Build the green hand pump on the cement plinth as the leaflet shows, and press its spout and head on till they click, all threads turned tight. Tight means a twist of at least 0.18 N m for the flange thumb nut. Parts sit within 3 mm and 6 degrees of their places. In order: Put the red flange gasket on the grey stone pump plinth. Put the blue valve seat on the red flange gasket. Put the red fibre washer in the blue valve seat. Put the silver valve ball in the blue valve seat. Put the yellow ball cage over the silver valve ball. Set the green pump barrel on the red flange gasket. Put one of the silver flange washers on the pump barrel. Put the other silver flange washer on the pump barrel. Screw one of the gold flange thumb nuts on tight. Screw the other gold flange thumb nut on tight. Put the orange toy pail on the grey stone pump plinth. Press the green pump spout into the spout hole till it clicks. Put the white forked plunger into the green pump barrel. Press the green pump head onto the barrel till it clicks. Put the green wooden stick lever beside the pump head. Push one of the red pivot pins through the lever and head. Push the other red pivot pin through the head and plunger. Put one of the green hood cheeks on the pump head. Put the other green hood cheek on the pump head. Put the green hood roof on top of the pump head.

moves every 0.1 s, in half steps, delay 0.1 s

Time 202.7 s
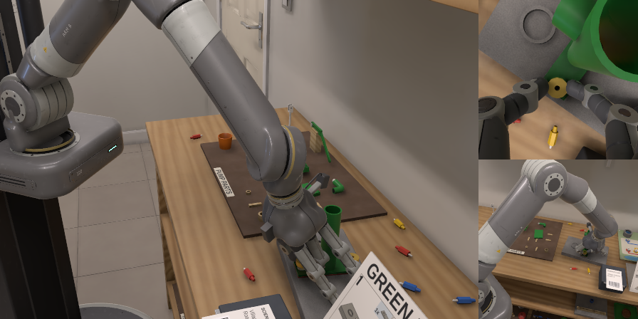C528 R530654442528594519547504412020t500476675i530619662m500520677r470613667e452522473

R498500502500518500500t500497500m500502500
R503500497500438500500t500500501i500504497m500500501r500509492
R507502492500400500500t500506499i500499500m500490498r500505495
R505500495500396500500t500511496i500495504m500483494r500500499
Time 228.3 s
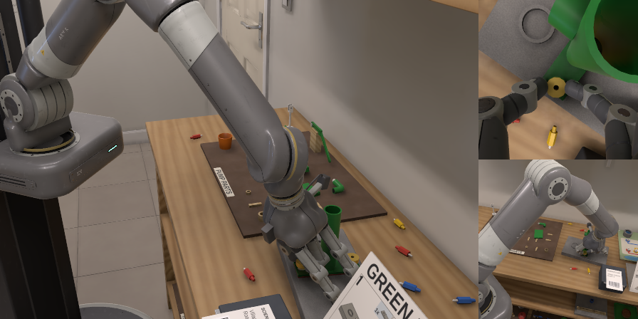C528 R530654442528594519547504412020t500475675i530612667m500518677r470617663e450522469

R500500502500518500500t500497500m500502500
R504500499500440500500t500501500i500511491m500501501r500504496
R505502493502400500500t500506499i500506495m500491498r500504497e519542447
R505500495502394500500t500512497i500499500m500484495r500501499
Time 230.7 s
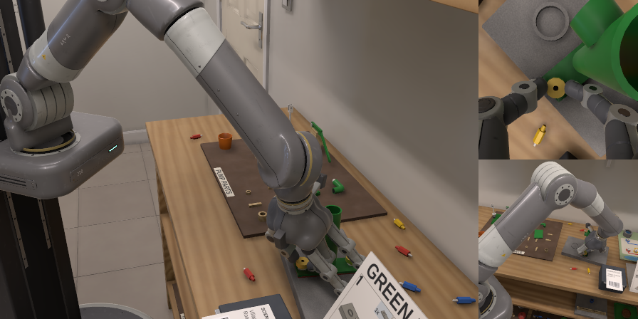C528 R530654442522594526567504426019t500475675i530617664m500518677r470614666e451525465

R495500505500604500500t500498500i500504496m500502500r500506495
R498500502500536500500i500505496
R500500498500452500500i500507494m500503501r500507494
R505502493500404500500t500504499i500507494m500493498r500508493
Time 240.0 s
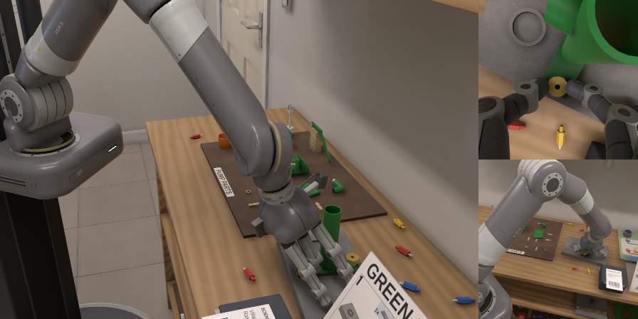C528 R529654443532594513540499408019t500477675i530604671m500519677r470607671e448519471

Rt500497500m500501499r500502499
R500502500500500500500t500497500m500501499
hold
hold
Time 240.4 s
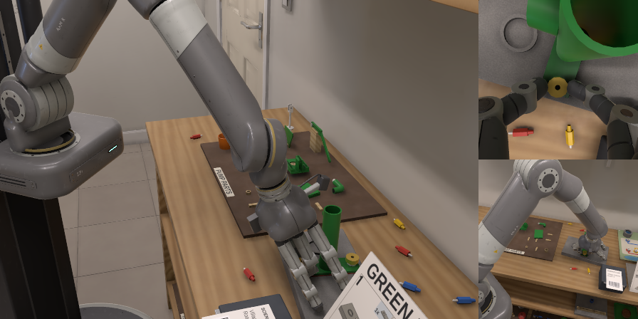C528 R529654443532594512537499407024t500474675i530610668m500521676r470609670e448519472

Rt500501500
Rt500501500
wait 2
R503500497500464500500m500500501e506512480
R505500497500426500500
R505502495500414500500
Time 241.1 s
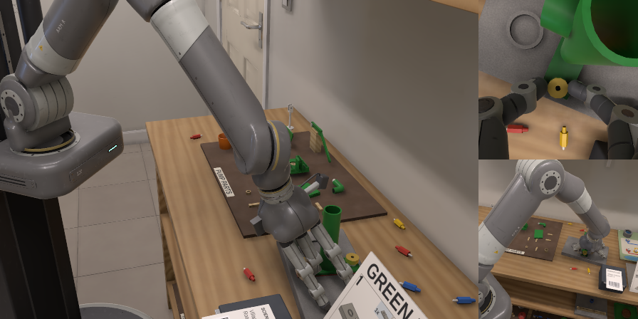C528 R530654443528594520560499420024t500474675i530610668m500521677r470609670e449522467

R503500495500418500500t500499501i500515489m500502501r500516487
R503500497500450500500t500510497i500511492m500488496r500514489
Rt500520493i500503498m500472488r500508494
R500500502500498500500t500527488i500493505m500463481r500495504
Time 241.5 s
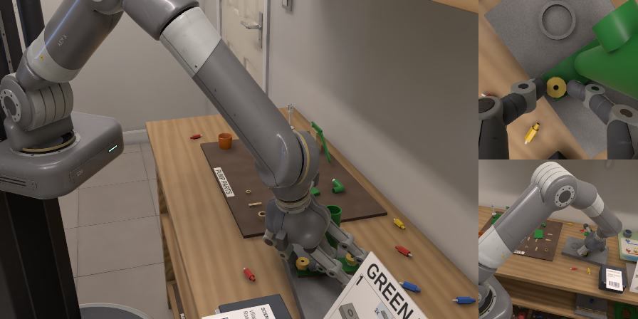C528 R530654442518594529586499449019t500476675i530619661m500518676r470621660e451527461

R500500500500506500500t500523490i500492506m500469484
R498500500500544500500t500518493i500492506m500475489r500491507
R497500503500582500500t500512496i500492505m500484494r500492506
R497500505500598500500t500515495i500492505m500480492r500493505
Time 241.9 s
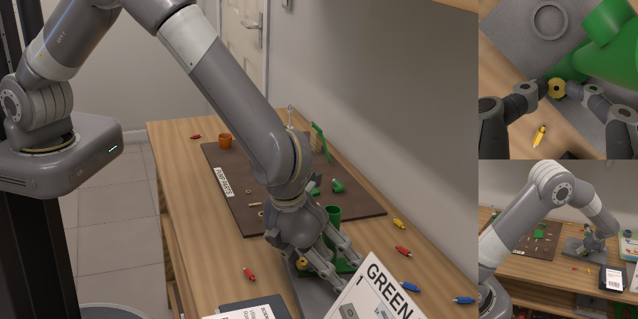C528 R530654442526594522566499425018t500476675i530610669m500518676r470612668e449523466

R499500504500594500500t500513496m500481493r500497502
R501502504500562500500t500505499i500501499m500492497r500502499
R500500502500524498500t500499500i500505497m500500499r500504497
Rt500498500m500501500
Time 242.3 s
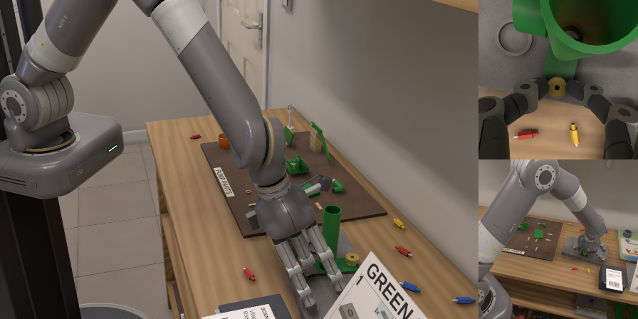C528 R529654443533594508526500403020t500476675i530607670m500519677r470610669e448518474

Rm500501499r500503498
Rt500499500
hold
hold
R502500498498458500500
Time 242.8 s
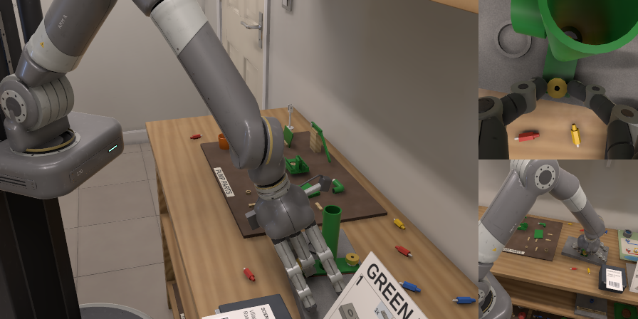C528 R529654443534594508526499403023t500474675i530610668m500521676r470613667e448518474

R503500495498416502500
R503502493500400502500t500501500
R505502497502398500500t500499501i500514489m500502502r500509492
R503500497502430500500m500499502r500512490
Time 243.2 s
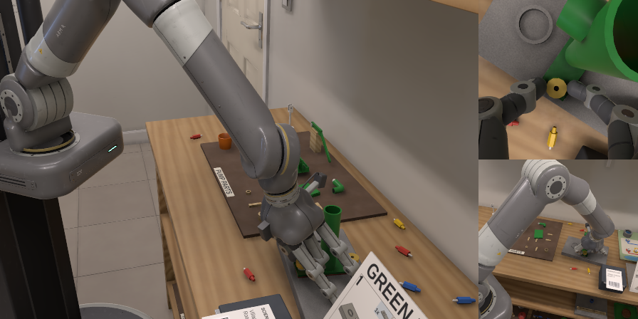C528 R530654442523594525576499435024t500473675i530610668m500521676r470613667e450526462

R501500496500472502500i500512490
Rt500503499m500499500
R498502502500500500500t500514495i500497502m500484493r500501499
Rt500525491i500493506m500469485r500496504
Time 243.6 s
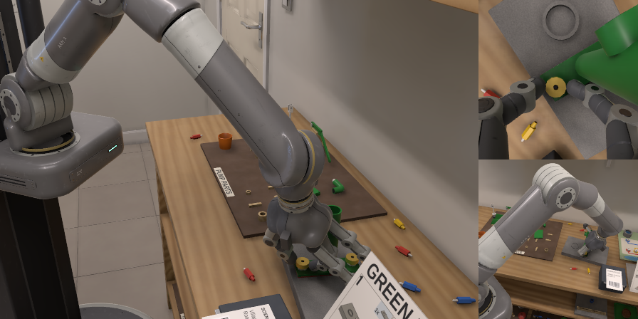C528 R530654442516594529589499454023t500473676i530624657m500520677r470623658e451528460

Rt500527489i500492506m500465482r500491507
Rt500522491i500492506m500469485r500490507
R500500498500504500500t500522491i500492506r500492506
R500500500500532500500t500523490i500492505m500468484r500492505
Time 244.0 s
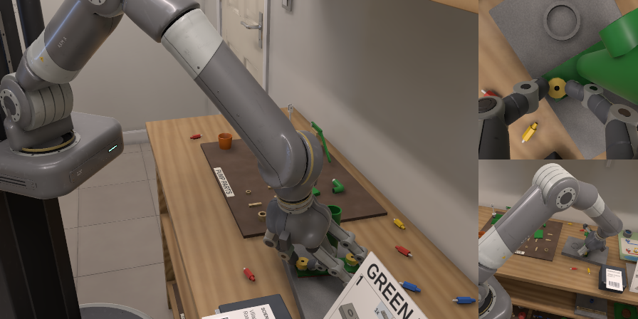C528 R530654442517594530588499453017t500477675i530615664m500518676r470613666e451528460

R498500500500566500500t500525489i500492505m500464481r500492505
R497500503500586500500i500492505r500492505
R497500503500588500500t500522491i500494504m500469485r500494504
R498502502500560498500t500509497i500499500m500486495r500499500
